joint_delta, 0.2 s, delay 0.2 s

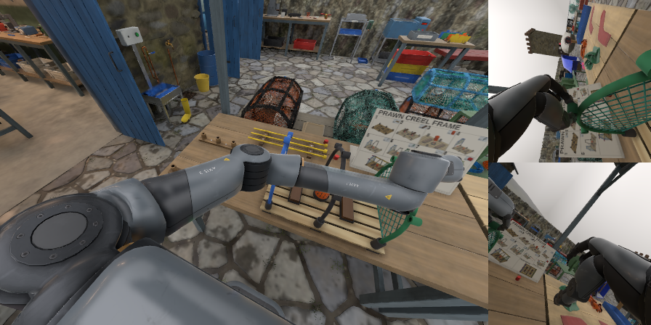R joints -27 27 44 139 48 -47 1, 421 -528 332, 65 -15 -74, 73 -15 67, 52, tips 16 0 124, 28 92 125, 6 44 75, -13 40 66. L joints 76 -1 -72 67 13 -43 21, 616 -316 281, 72 -5 -69, -20 94 -27, 0, tips 16 -35 122, 25 -58 124, 6 -44 63, -14 -43 56. Torso joints 703. Base. Camera 122 33 657, 61 28 -74, 42 -91 0

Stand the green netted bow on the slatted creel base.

R501500500500499500501501t500500500i500500500m500500500r500500500 L499500499502501498500506t499505500i500495500m500500500r500500500 B500500500
